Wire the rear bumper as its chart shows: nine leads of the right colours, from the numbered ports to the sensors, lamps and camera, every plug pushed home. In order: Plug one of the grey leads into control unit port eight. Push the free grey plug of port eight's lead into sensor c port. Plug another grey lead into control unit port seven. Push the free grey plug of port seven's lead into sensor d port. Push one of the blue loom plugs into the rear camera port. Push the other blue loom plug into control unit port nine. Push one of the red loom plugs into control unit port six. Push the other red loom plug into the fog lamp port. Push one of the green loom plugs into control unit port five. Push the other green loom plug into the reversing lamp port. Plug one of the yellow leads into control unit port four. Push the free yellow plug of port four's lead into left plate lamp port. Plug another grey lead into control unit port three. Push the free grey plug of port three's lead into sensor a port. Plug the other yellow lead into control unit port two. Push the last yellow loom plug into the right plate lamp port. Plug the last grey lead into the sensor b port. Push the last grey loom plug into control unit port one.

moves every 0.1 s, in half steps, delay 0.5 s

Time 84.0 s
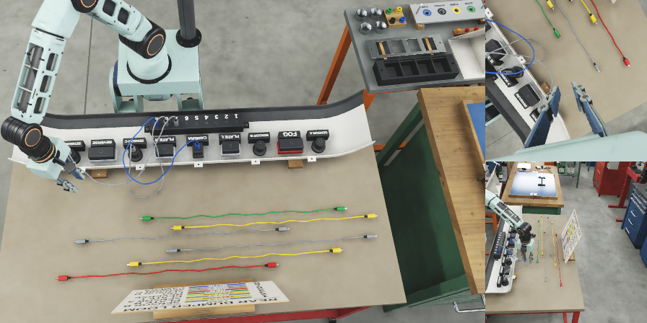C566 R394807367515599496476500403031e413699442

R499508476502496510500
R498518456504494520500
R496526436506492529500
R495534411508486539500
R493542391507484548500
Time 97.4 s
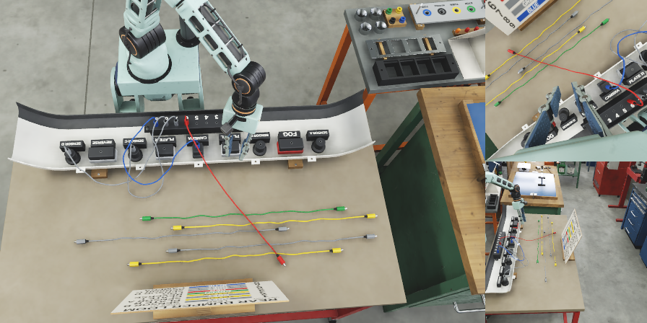C566 R509800390494597477403499525030e455693458

R508506480520438508500
R506506478516440511500
R504506481515440513500
R506506478515440515500
R506506478511442516500
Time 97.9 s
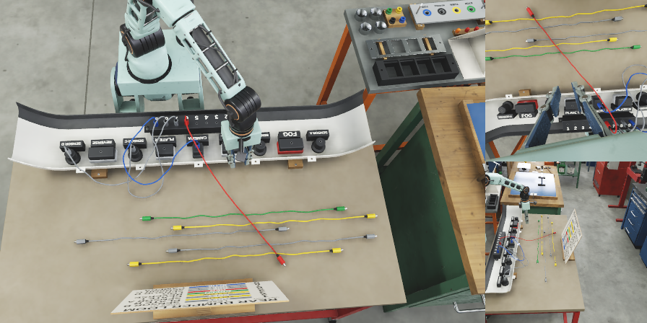C566 R512801383500600498407499463030e458698442

R506506478510440518500
R506504480508442519500
R506506478506440519500
R506506476504440520500
R506504476500440520500
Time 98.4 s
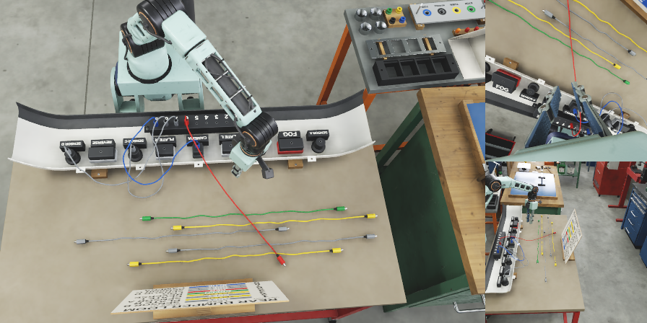C566 R513802377485598510443500418030e466709428

R506504476498440521500
R506504476496440521500
R508504476494440520500
R510506476491440518500
R511506473489440518500
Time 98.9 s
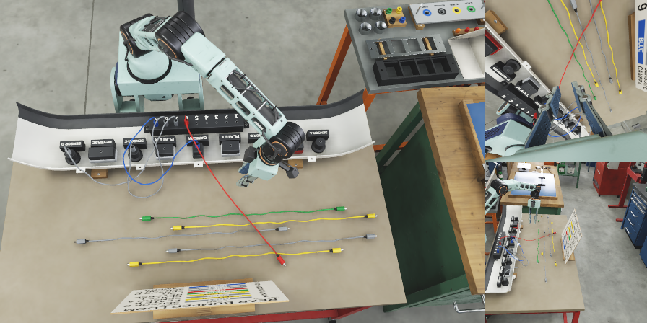C566 R515803372466594504490500401030e474716424

R513510473489440516500
R517512470488440512500
R518516468487438509500
R521520463489438506500
R525526461489438506500
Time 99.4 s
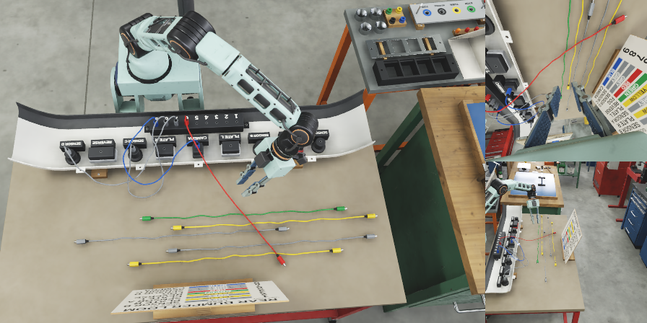C566 R517805364453584472551500414030e480717428

R528530456491438504500
R532536455492438500500
R535542450494438499500
R541548447498436498500
R542554443500438498500
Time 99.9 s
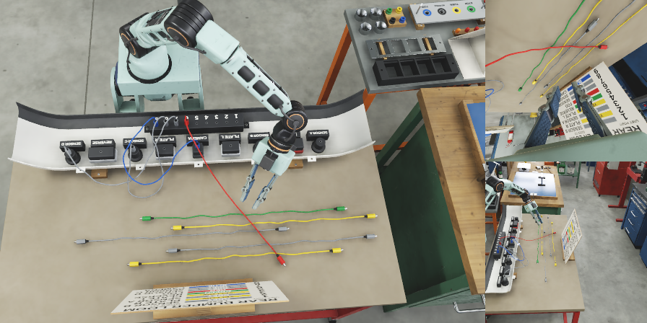C566 R521808356468576443587500451030e477712432

R544556443500438498500
R544560443500440498500
R539562448500444498500
R528564456500462498500
R520562466499482496500
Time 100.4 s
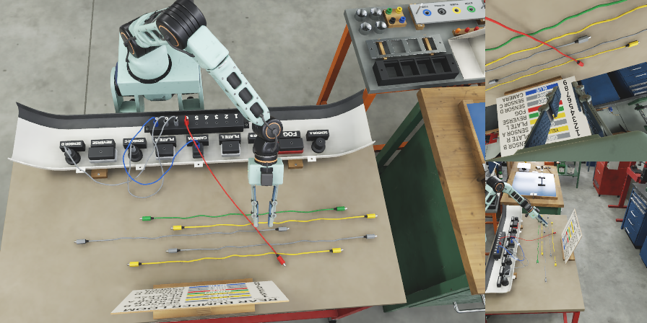C566 R532820342510571430599501514030e473713426

R514544479
R505528485
R502512491
hold
hold
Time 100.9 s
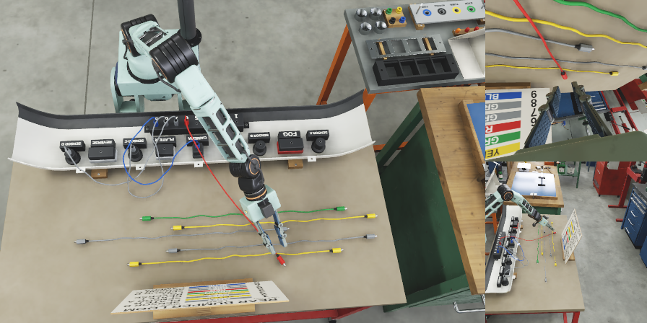C566 R543838329540571442582501557030e468728409

hold
hold
R501502496500500500497
R500504492
R502508489502500502495
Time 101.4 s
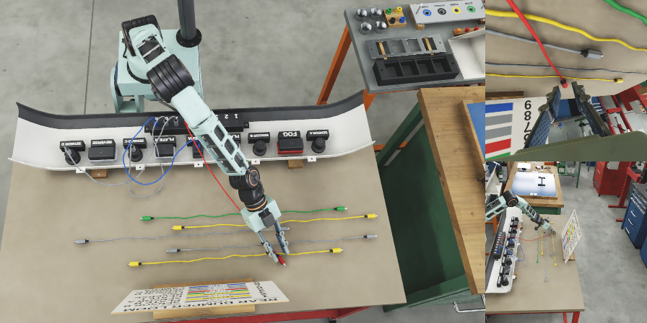C566 R544843327541570442582500558030e467732405

R504514489502500502494
R505514493500500500500
R501510496
R500504498
hold
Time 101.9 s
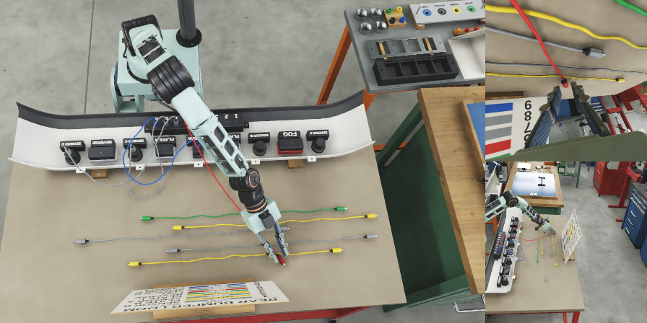C566 R544844325541571442582500558025e467733405

hold
R500500500500500500479
hold
hold
hold
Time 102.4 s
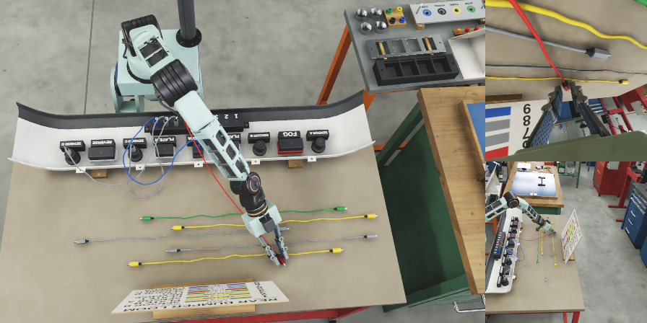C566 R545846324541571442582500558021e469735404

hold
hold
hold
hold
R498490502
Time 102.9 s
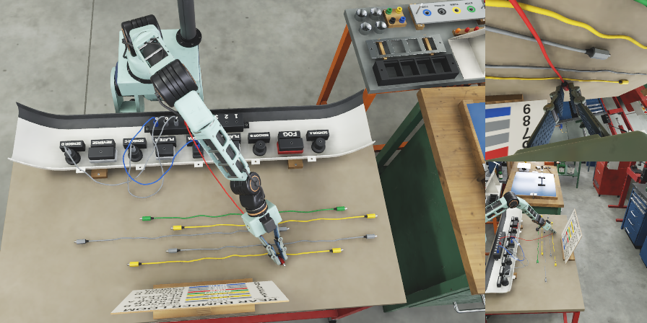C566 R545846324541571442582500558014e469735404

R495476507
R491456514
R489444516500502502500
R489456514503506504500
R495472507505512503500e546472550
R500478500503514504500e545484542
R498478498502514502500e540486539
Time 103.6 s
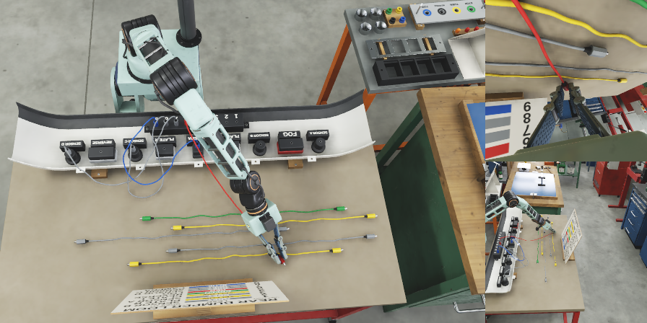C566 R544843325541571442582500558014e468731407

R500478502502514502500e523488526
R500478502502514502500
R496480503505518503500
R496472501509532504500
R497464505515550505500
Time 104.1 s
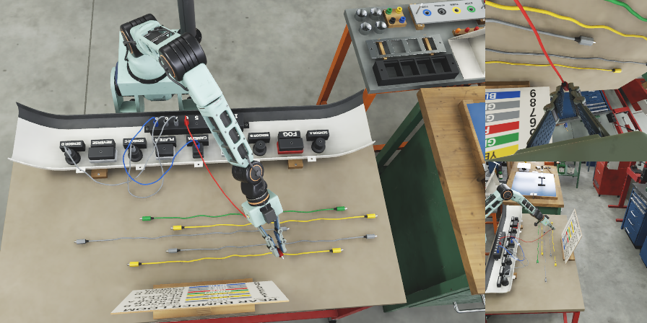C566 R542833327535573441586500552014e475724417

R501466518519558504500
R504472530521560502500
R508476539520560500500
R507480548520560498500
R508482551520562496500
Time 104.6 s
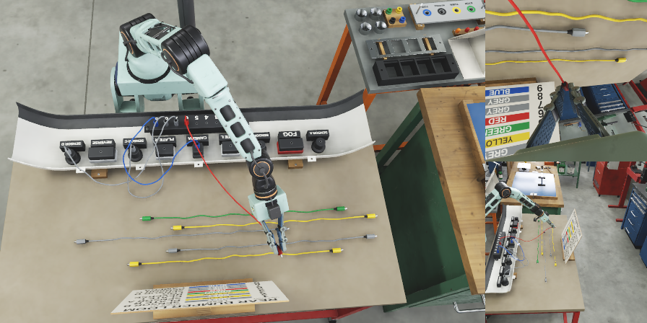C566 R542825328519577439595500530014e476722418

R508482551519560494500
R510482551519560492500
R510482551517560491500
R510484551514560489500
R510482551514560487500
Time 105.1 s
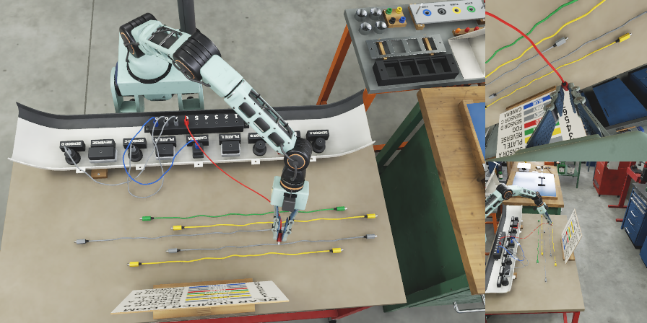C566 R543819337490587452598499479014e484728419

R510482551513562483500
R510482551511562482500
R510482551509560482500
R514486550508560480500
R513486548506560480500
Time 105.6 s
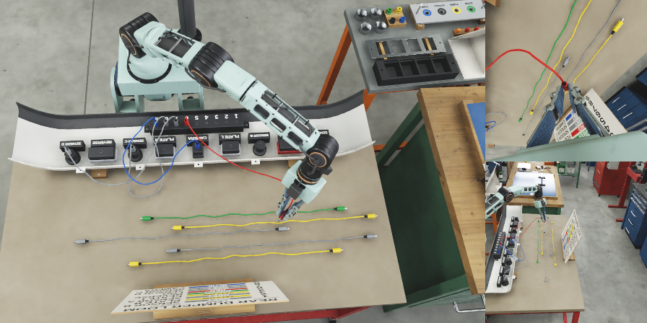C566 R546813353478595480567500426014e492737419

R511486549502560481500
R511488549500560480500
R513488548498558480500
R513490546496558480500
R511490547492560481500
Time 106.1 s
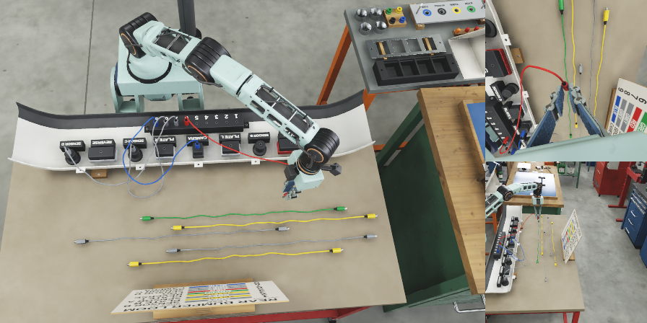C566 R549809365487599497521499402014e488732420

R511492549490562482500
R511492547489560484500
R513494546489560486500
R513494544487558486500
R511498545484558489500
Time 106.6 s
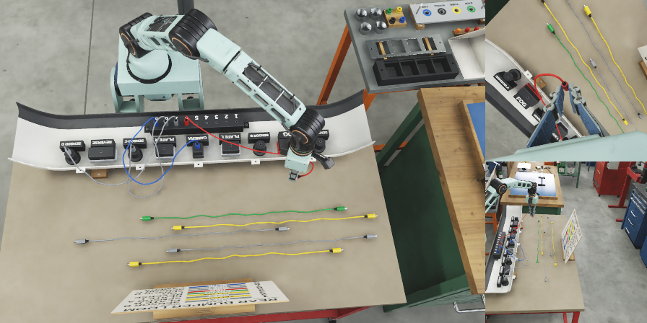C566 R553806380507600497460500408014e478712432

R511498545482560491500
R511498545482560493500
R511498545480560494500
R511500545479562496500
R509500547480562500500
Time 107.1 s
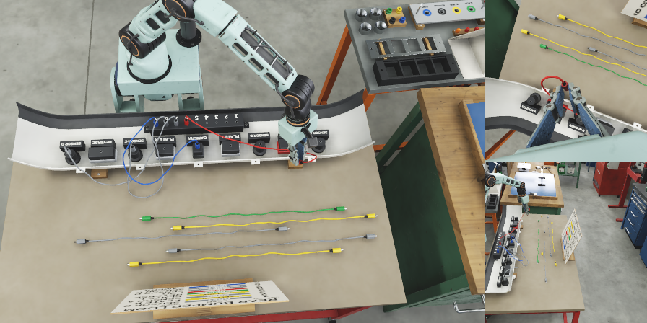C566 R556805391515597481420500440014e476704446

R509500545480560502500
R508500543480560502500
R509502545481560506500
R508504543481560508500
R505512536483560509500
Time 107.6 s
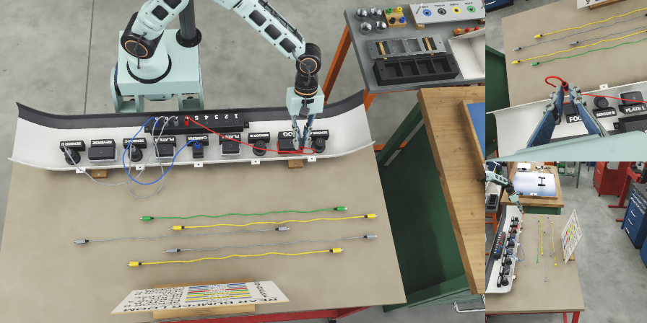C566 R559804405501590456400500499014e487705467

R501522528484560511500
R499544516486554513500
R497564507490546512500
R496574499495530507500
R498570498498512502500
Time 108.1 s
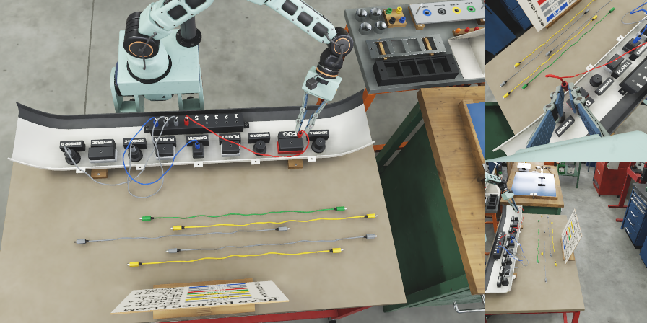C566 R561804416471581448412500548014e502717474

R498552500
R500532500
R500516500
hold
hold
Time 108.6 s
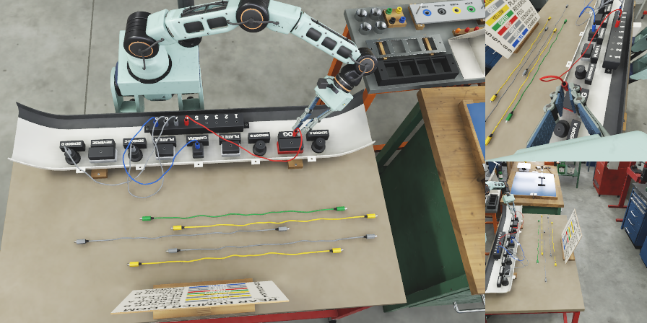C566 R561817420442571459443500582014e520745471

hold
hold
R500500500498500498500
R500504502495500497500
R501506504493500497500
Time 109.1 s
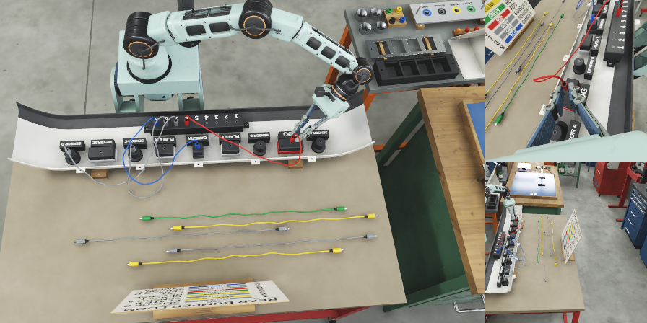C566 R561825420442571460443500582014e521749471

R501508504
R500512502
R500512500
R500512500
R500512500
R500512498
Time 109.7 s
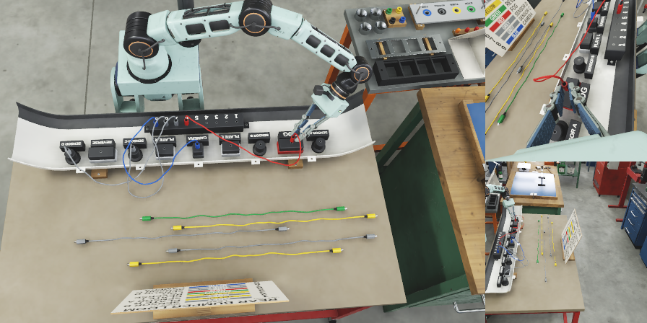C566 R561826421443570457443504582014e521748472

R500514498
R498516498
R498520498
R500522498
R500524500
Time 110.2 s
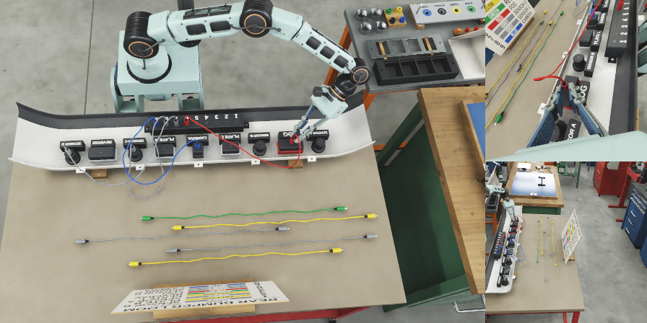C566 R561829421443570457443504582014e522750473

R500522500
hold
hold
hold
R500522498
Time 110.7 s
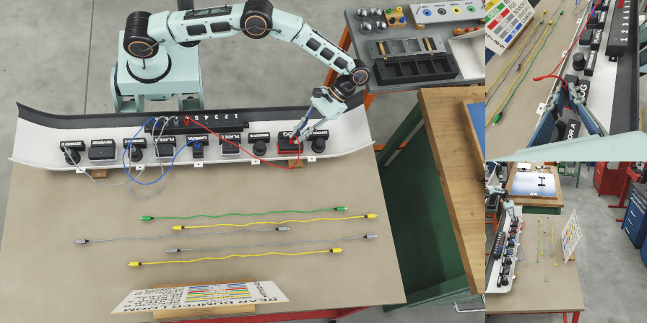C566 R561830421442569457443504582014e522751473

R500524498
R500526498
hold
R498526500
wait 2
R498512500
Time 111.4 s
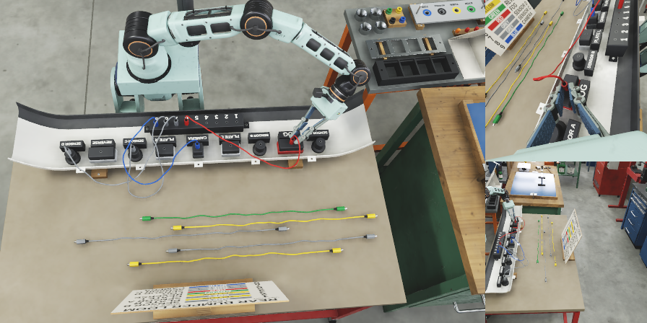C566 R561830421442569456443505582014e523753473

R498502500
R498500500
R498500500502500498510
R498500500502500500508
hold
R502500498
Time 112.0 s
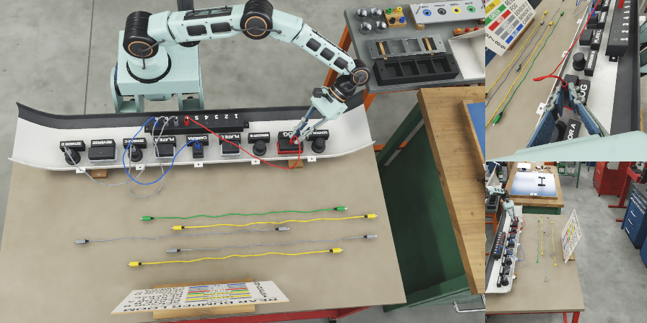C566 R561830421443569456443505582014e522751473

hold
hold
hold
R505492505
R512482510
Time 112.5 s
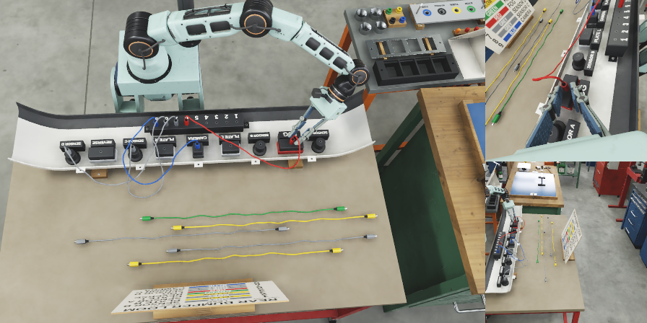C566 R561830421443570457443504582022e522750473

R524466520
R533452522503502495500
R531432510513508483500
R522424488523514469504
R523442453526518456500
